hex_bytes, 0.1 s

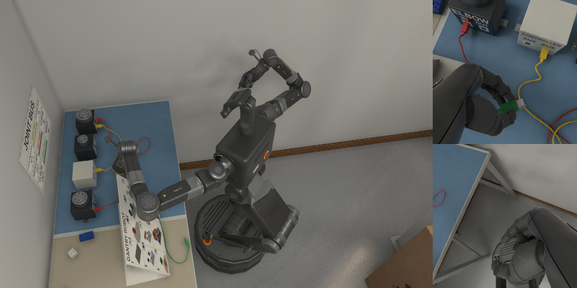R 177 1336 1384, -42 54 -73, -40 61 68, 18, tips 15 24 124, 15 70 126, 6 43 74, -10 40 66, -21 39 60. L -422 1504 1022, 1 78 63, 52 -54 66, 11, tips 16 -34 124, 24 -59 126, 6 -60 125, -10 -43 56, -22 -42 51. Base. Camera 1652, 3 79 61, 100 -3 0

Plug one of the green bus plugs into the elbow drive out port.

7FE7FB801800800800D0B8008008008008008008008008008008008008008008007A577277280B8247E1FFF8008008008008008008008008008008008008008008008367AF7D5
